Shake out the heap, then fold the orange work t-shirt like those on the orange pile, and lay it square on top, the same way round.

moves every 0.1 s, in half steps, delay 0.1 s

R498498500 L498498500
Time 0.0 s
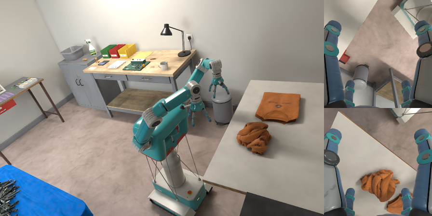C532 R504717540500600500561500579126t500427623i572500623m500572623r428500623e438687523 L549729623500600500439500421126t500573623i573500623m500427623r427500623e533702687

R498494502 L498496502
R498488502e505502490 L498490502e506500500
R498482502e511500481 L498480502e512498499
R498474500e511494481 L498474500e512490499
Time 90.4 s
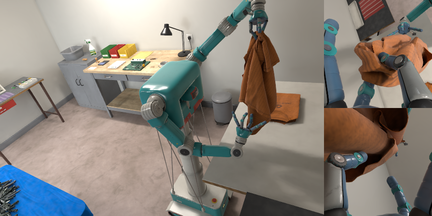C532 R570707512545422543441437449048t500469623i596500608m500530623r404500609e476741509 L592610537483577438404500526000t500509625i576500622m500496627r425500622e573614618

R502484503t500501500m500499500
R506470506t500505500m500496500
R507466508
R508468505m500496500
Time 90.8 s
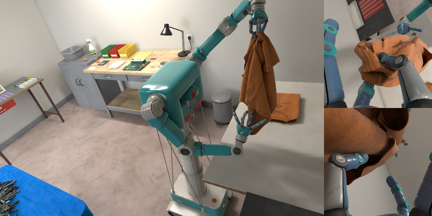C532 R571702513545422543441437449041t500473623i596500608m500528623r404500609e477741510 L592610537483577438404500526000t500509625i576500622m500496627r425500622e573614618

R506470503t500507498i499500501m500489497
R505470504t500501500i501500500m500498500
R505472504t500508498i498500502m500490497r501500500
R504476502t500497501i499500500m500504502r499500499
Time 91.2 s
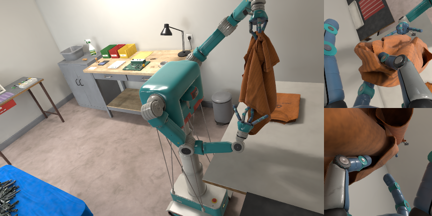C532 R573697514545422543441437449030t500478622i596500608m500521622r405500610e478740510 L592610537483577438404500526000t500509625i576500622m500496627r425500622e573614618

R502478503t500497501i500500499e501498490
R502478503i503500497r498500498e501498486
R501478502i503500497r497500497
R501480502m500501500
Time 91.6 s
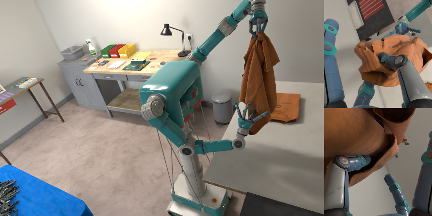C532 R574693514545422543441437449036t500475623i593500611m500525623r406500611e479739508 L592610537483577439404500526000t500509625i576500622m500496627r425500622e573614618

Ri503500497
Rr498500498
Rr497500497
hold
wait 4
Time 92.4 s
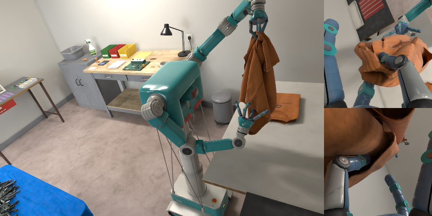C532 R574691514545422543441437449037t500475623i593500612m500525623r406500611e479739508 L592610537483577438404500526000t500509625i576500622m500496627r425500622e573614618

hold
Rt500505500m500495500r498500498
hold
Rt500505500m500495500
Rt500505500m500494500
Rt500505500m500494500
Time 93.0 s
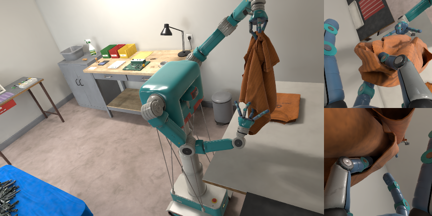C532 R574691514545422543441437449025t500481623i593500612m500520623r407500611e479739508 L592610537483577438404500526000t500509625i576500622m500496627r425500622e573614618

Rt500505500m500494500
Rt500505500m500494500
Rt500505500m500494500
Rt500505500m500494500
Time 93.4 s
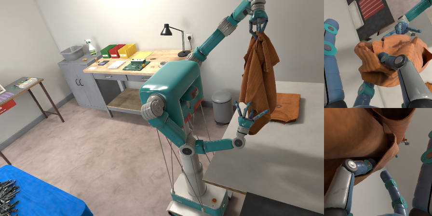C532 R574691514545422543441437449012t500488623i593500612m500513624r407500611e479739508 L592610537483577438404500526000t500509625i576500622m500496627r425500622e573614618

Rt500505500m500494499
Rt500505500m500494499
Rt500505500m500494500
Rt500505500m500495500
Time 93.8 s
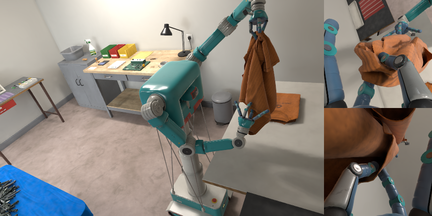C532 R574691514545422543441437449000t500493624i593500612m500507624r407500611e479739508 L592610537483577438404500526000t500509625i576500622m500496627r425500622e573614618

Rt500506500m500493502
Rt500507499m500491500
Rt500508495i503500497m500487494
Rt500520486i501500499m500466479r499500499
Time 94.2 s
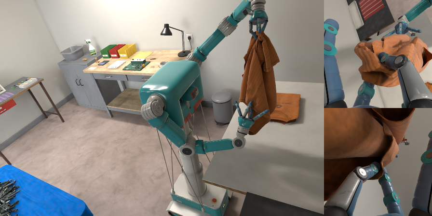C532 R574691514545422543441437449000t500495625i593500612m500506628r407500611e479739508 L592610537483577438404500526000t500509625i576500622m500496627r425500622e573614618

Rt500529476i499500501m500453460r502500502
Rt500532472i497500503m500451453r504500503
Ri496500503r505500504
Rt500531473i495500503r505500503
Ri496500503m500453453r505500503
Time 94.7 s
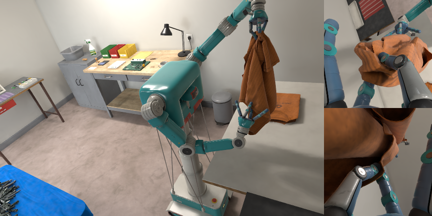C532 R574691514545422543441437449000t500497624i587500616m500503627r412500615e479739508 L592610537483577438404500526000t500509625i576500622m500496627r425500622e573614618

Ri495500503r504500503
Ri495500503r506500503
Ri497500502r505500503
Ri497500502r502500501
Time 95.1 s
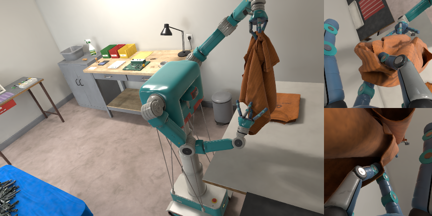C532 R574691514545422543441437449000t500497624i582500619m500503627r419500619e479739508 L592610537483577438404500526000t500509625i576500622m500496627r425500622e573614618

Rr503500501
Ri499500500
Ri501500499r503500501
Ri500500499r503500501
Ri498500501
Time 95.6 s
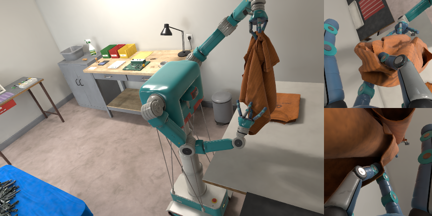C532 R574691514545422543441437449000t500497624i581500619m500503627r423500621e479739508 L592610537483577438404500526000t500509625i576500622m500496627r425500622e573614618

Ri496500502r502500501
R498496501i496500502
R494488490498500504500 L499498503
R483468471490498511500i498500501 L499500505
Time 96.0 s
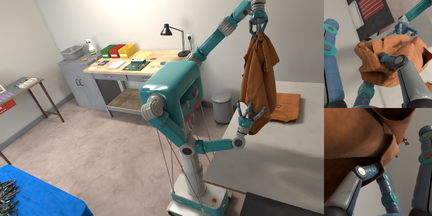C532 R574691513546423544442436449000t500497624i577500621m500503627r425500622e479739507 L593610537483577438404500526000t500509625i576500622m500496627r425500622e573614618

R472454456486498515500 L500502507
R470448453484500516500 L501502509
R472448456485500518500i499500500 L503504510
R473446458485498518500e470478406 L503504510
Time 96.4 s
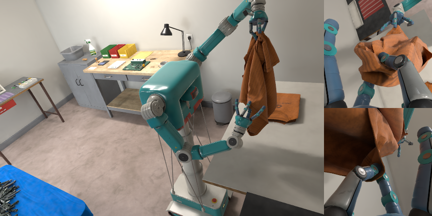C532 R568681504555435552451424457000t500497624i576500622m500503627r425500622e472739492 L593611539483577439404500526000t500509625i576500622m500496627r425500622e574615621

R476448459484498516500 L502506508
R477448460484500516500 L500506507
R478446467484500516500 L500508507
R480446470485498518500 L501508509
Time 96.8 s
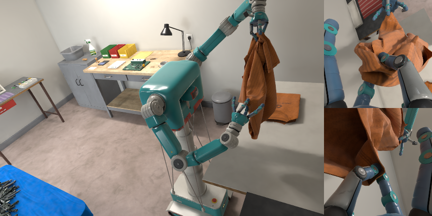C532 R564671495562449560462414466000t500497623i575500622m500503627r425500622e466731471 L594613540483577439404500526000t500509625i576500622m500496627r425500622e575616624

R483446471485498518500 L501508506
R484446472484500516500e479424417 L501510506
R487446478484500516500e480418423 L499510505
R487446482482498517500e485416435 L499510505
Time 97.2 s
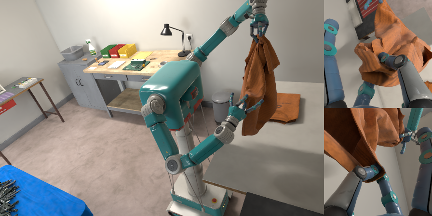C532 R561660489567465565474406477000t500497623i575500622m500503627r425500622e462715454 L595616541483577439404500526000t500509625i576500622m500496627r425500622e577617626

R490446487483498519500 L499510505
R495444491485500518500 L498512504
R497446495484500516500 L498512504497500499500
R498444497486500515500 L498512504496502500500
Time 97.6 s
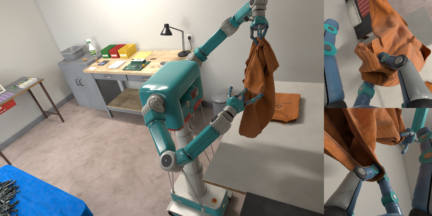C532 R560651487570480569486402486000t500497623i575500622m500504627r425500622e461701445 L595619541483577438404500526000t500509625i576500622m500496627r425500622e578618628

R500444500488502514500 L498514504494502501500
R501444502488502512500 L498516501492502502500e508510521
R499444503488502512500 L499516503492502502500
R499444503488504514500e501424490 L498518504494502501500
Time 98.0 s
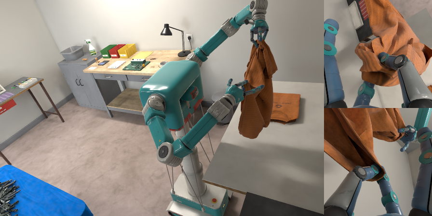C532 R561638487572496569497400497000t500497623i575500622m500504627r425500622e462680440 L595624542481573434404500528000t500509625i576500622m500496627r425500622e580621633

R499444503488504514500e506422494 L498520504494502501500
R502444503488502512500e513430499 L497520502494504501500
R503444505488502512500e519432505 L498522501493504504500
R503442505488502512500e518434508 L498520501492502502500
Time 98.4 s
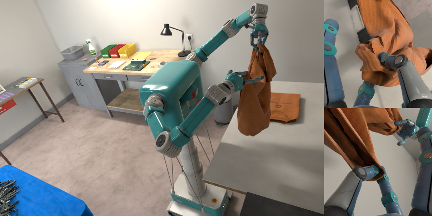C532 R562627487573509568507400506000t500497623i575500622m500504627r425500622e465664439 L595629541478570432405500530000t500509625i576500622m500496627r425500622e583625637

R502442508488504514500e519432512 L498526504494502501500
R504442511488504514500e524438516 L498524504494502501500
R505442513488502512500e528438521 L499526503492502502500
R508442514488502512500e529436525 L498526501492502502500
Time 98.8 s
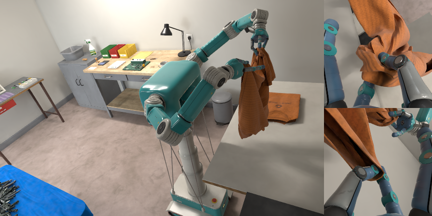C532 R563615489573523565517403515000t500498623i575500622m500504627r425500622e470650443 L595635542476566428405500531000t500509625i576500622m500496627r425500622e585629641

R509444516489502513500e532436530 L499528503494502501500
R509440520489502513500 L497528502494504501500
R510440522488504512500 L498530504494504501500
R514442524487504513500 L498530504494502501500
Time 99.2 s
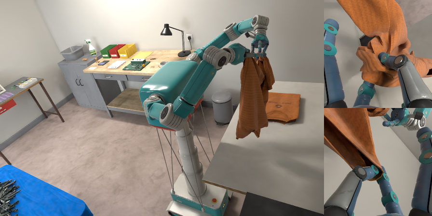C532 R566604493571535561527406522000t500498623i575500622m500504627r425500622e477636450 L595642542474562426406500533000t500510625i576500622m500496627r425500622e586634645

R516440528488502514500 L498532504492502502500
R518440531489502513500 L498532501492502502500
R513452527492502510500 L499526503
R505474516493502504500 L497510502498502501500
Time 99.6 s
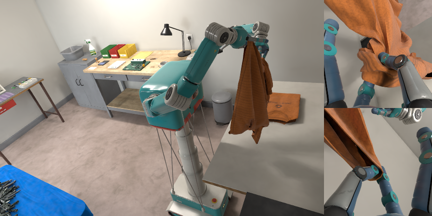C532 R570593498568546557536411530000t500498623i575500622m500504627r425500622e486623464 L595649542472558424406500534000t500510625i576500622m500496627r425500622e588639648

L496500500
R496496498 L496496498500500500500
R497496499502500499500
hold
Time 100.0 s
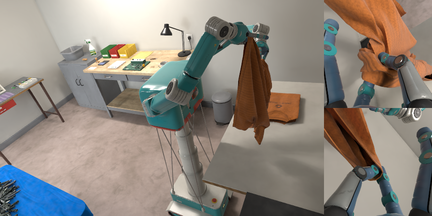C532 R570592498568547556536412530000t500498623i575500622m500504627r425500622e486621465 L595649541472558423406500535000t500510625i576500622m500496627r425500622e588640648

hold
hold
hold
hold
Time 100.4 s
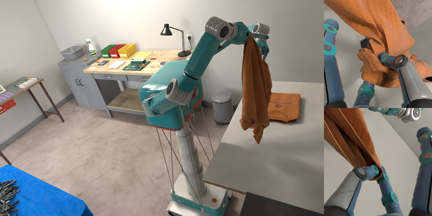C532 R570592498568547556536412530000t500498623i575500622m500504627r425500622e486622465 L595649542472558424406500535000t500510625i576500622m500496627r425500622e588640648

hold
hold
Lt500474479i502500499m500542463r498500499
Lt500496493i511500494m500521484r489500494
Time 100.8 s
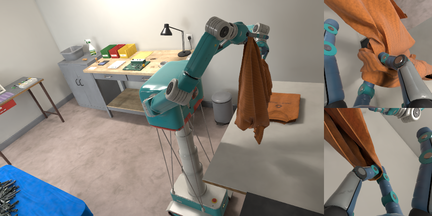C532 R570592499568547556536412530000t500498623i575500622m500504627r425500622e486622465 L595649542472558423406500535000t500510625i576500621m500496627r424500622e588640648

L497498502t500523499i514500492m500494496r488500493
Lt500528500i516500490m500465498r482500488
Lt500532499i512500491m500452496r488500491
Lt500518499m500453493r492500493
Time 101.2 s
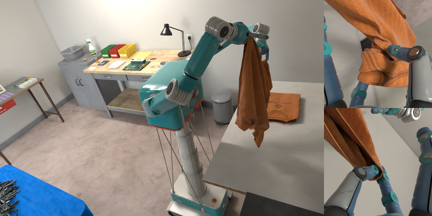C532 R570592499568547556536412530000t500498623i575500622m500504627r425500622e486622465 L595650542472558423406500535037t500533624i591500613m500482625r409500613e588640648

Lt500506499m500467490
Lm500490498
Lm500505504
Lm500511505r500500501
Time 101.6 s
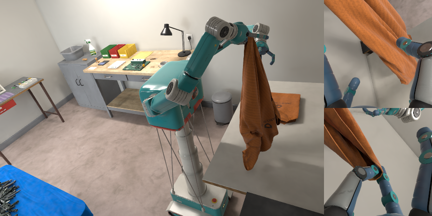C532 R570592499568547556536412530000t500498623i575500622m500504627r425500622e486622465 L595650542472558423406500535083t500544623i596500608m500448620r404500608e588640648

hold
Lm500505502r500500501
hold
hold
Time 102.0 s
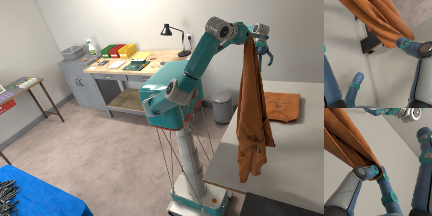C532 R570592498568547556536412530000t500498623i575500622m500504627r425500622e486622465 L595650542472558423406500535074t500544623i596500608m500456623r405500609e588640648

L501496509m500501500r499500499
L506496522
L511498542
L517498560
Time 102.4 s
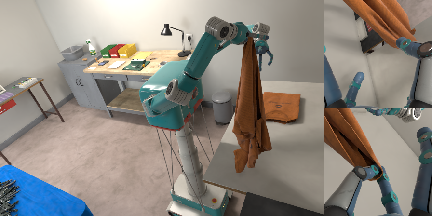C532 R570592498568547556536412530000t500498623i575500622m500504627r425500622e486622465 L596650546471558424406500535073t500544623i596500608m500457623r405500610e587641652

L519496568e485502550
L521496571
L518496562
L510498545
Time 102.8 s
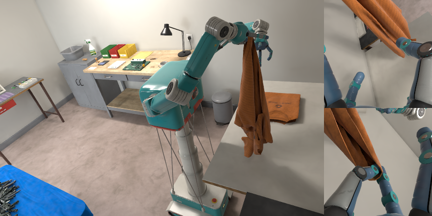C532 R570592499568547556536412530000t500498623i575500622m500504627r425500622e486622465 L601649560471557423406500535073t500544623i596500608m500457623r405500610e585642662

L505500527497500499500
L498504513494500501500
L496508505490500503500
L495514503490500503500
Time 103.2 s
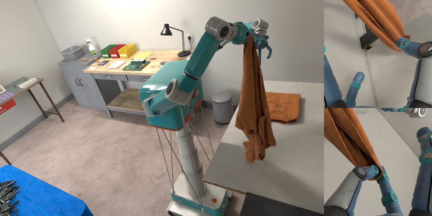C532 R570592499568547556536412530000t500498623i575500622m500504627r425500622e486622465 L602651564471554421406500535073t500544623i596500608m500457623r405500610e583644666

L495522503490500503500
L495528503490500503500
L495536503490500503500
L495542503490500503500
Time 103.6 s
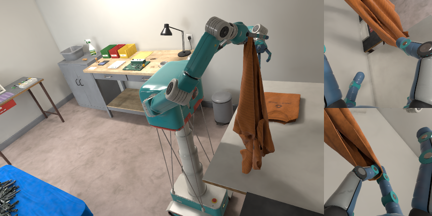C532 R570592499568547556536412530000t500498623i575500622m500504627r425500622e486622465 L601657564469547417406500535073t500544623i596500608m500457623r405500610e583648670

L494550501490500503500
L494554501489500504500e497524515
L496558500489500504500
L495564499490500503500
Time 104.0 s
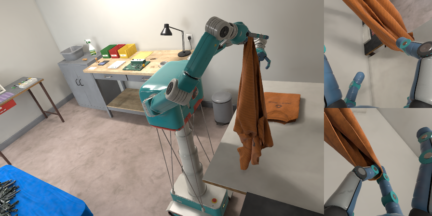C532 R570592499568547556536412530000t500498623i575500622m500504627r425500622e486622465 L600669564468540414406500535073t500544623i596500608m500457623r405500610e583654673

L492572498490500503500
L495578499490498503500
L494582497490498503500e503572505
L492586495490500503500e502592499
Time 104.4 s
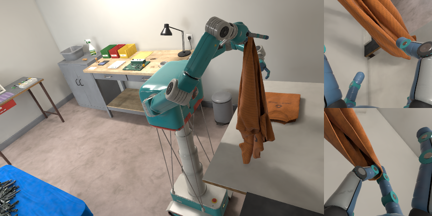C532 R570592498568547556536412530000t500498623i575500622m500504627r425500622e486622465 L599686563467532411406500534073t500544623i596500608m500457623r405500610e583666674

L494590497490500503500e496604498
L495592496490500503500e486614496
L491598493490498503500e480618489
L490604492490498503500e471622482
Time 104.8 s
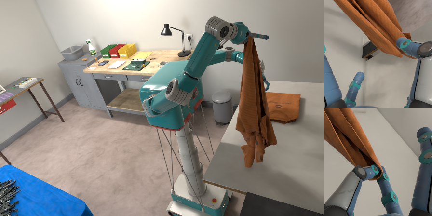C532 R570592499568547556536412530000t500498623i575500622m500504627r425500622e486622465 L598707561466525409406500535073t500544623i596500608m500457623r405500610e581690673

L491606489490500503500e461622474
L491608489490500503500e451624464
L493582492493498504500e454596469
L495536499e475546485
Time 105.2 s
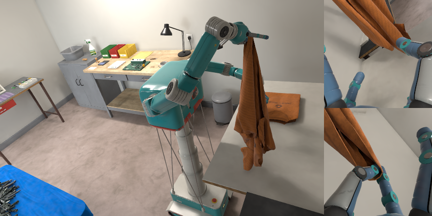C532 R570592498568547556536412530000t500498623i575500622m500504627r425500622e486622465 L596729558466518408406500535073t500544623i596500608m500457623r405500610e571715667

L497504499
hold
L498496501
E500503
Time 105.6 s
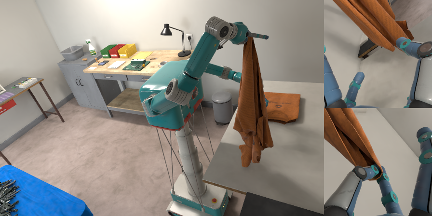C532 R570592499568547556536412530000t500498623i575500622m500504627r425500622e486622465 L596729558466518408406500535073t500544623i596500608m500457623r405500610e570716666

E500521
E500548
E500570
E500574
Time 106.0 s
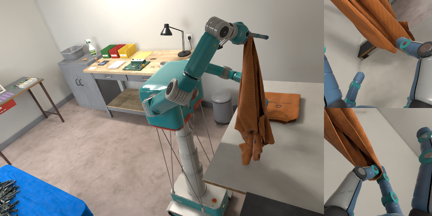C532 R570592499568547556536412530000t500498623i575500622m500504627r425500622e486622465 L596729558466518408406500535073t500544623i596500608m500457623r405500610e571716666

E500555
hold
hold
hold
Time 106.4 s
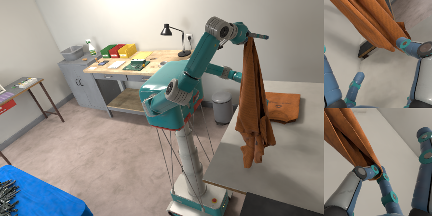C532 R570592499568547556536412530000t500498623i575500622m500504627r425500622e486622465 L596729558466518408406500535073t500544623i596500608m500457623r405500610e571716666

hold
hold
hold
hold
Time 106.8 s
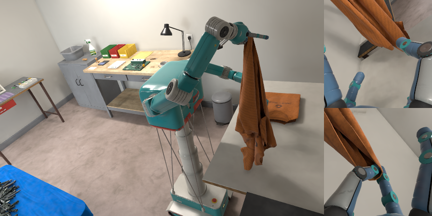C532 R570592499568547556536412530000t500498623i575500622m500504627r425500622e486622465 L596729558466518408406500535073t500544623i596500608m500457623r405500610e571716666

hold
hold
hold
hold
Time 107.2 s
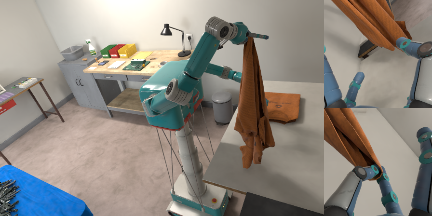C532 R570592499568547556536412530000t500498623i575500622m500504627r425500622e486622465 L596729558466518408406500535073t500544623i596500608m500457623r405500610e571716666

hold
hold
hold
hold
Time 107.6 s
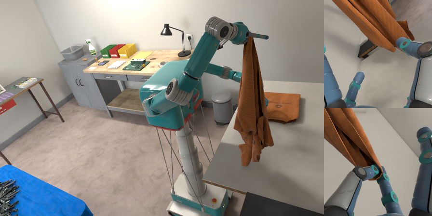C532 R570592499568547556536412530000t500498623i575500622m500504627r425500622e486622465 L596729558466518408406500535073t500544623i596500608m500457623r405500610e571716666

hold
hold
hold
hold
hold
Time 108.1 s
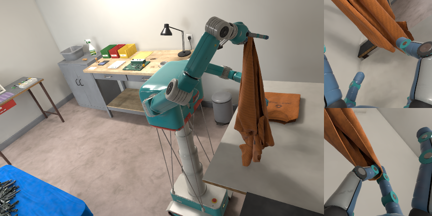C532 R570592499568547556536412530000t500498623i575500622m500504627r425500622e486622465 L596729558466518408406500535073t500544623i596500608m500457623r405500610e571716666

hold
hold
hold
hold
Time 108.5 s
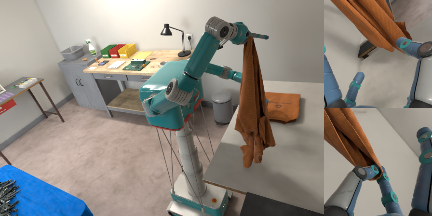C532 R570592499568547556536412530000t500498623i575500622m500504627r425500622e486622465 L596729558466518408406500535073t500544623i596500608m500457623r405500610e571716666

hold
hold
hold
hold
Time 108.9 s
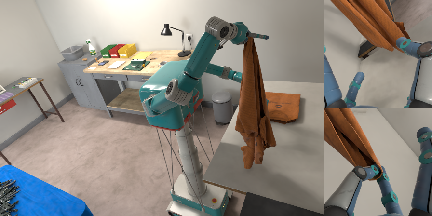C532 R570592499568547556536412530000t500498623i575500622m500504627r425500622e486622465 L596729558466518408406500535073t500544623i596500608m500457623r405500610e571716666

hold
hold
hold
hold
